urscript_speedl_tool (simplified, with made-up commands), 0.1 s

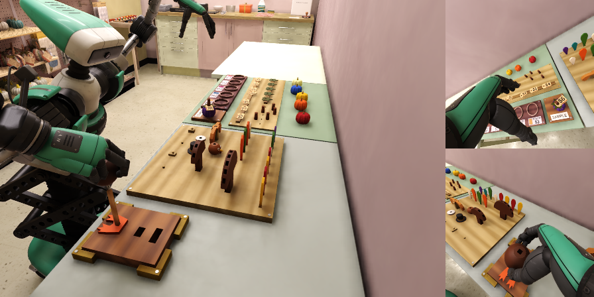R -231 328 458, 0 89 45, 100 -1 1, 50, tips 15 13 125, 24 77 125, 6 78 125, -10 42 56, -22 42 51. L -97 190 1151, 0 100 0, -100 0 -1, 96, tips 15 12 123, 21 -106 124, 4 -106 125, -13 -107 122, -28 -104 102. Base. Camera 502, 1 52 86, 100 -2 0

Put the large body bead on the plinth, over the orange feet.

right: speedl(in_tool([-0.001, -0.001, 0.023, -0.06, -0.19, -0.01]), a=5)
right: rq_move(161)
right: set_thumb([0.000, 0.000, 0.000])
right: set_index([0.000, 0.000, 0.000])
right: set_middle([0.000, 0.000, 0.000])
right: set_ring([0.000, 0.000, 0.000])
right: set_little([0.000, 0.000, 0.000])
left: speedl(in_tool([0.000, 0.000, 0.000, 0.00, 0.00, 0.00]), a=5)
left: rq_move(0)
left: set_thumb([0.000, 0.000, 0.000])
left: set_index([0.000, 0.000, 0.000])
left: set_middle([0.000, 0.000, 0.000])
left: set_ring([0.000, 0.000, 0.000])
left: set_little([0.000, 0.000, 0.000])
set_base([0.000, 0.000, 0.00])
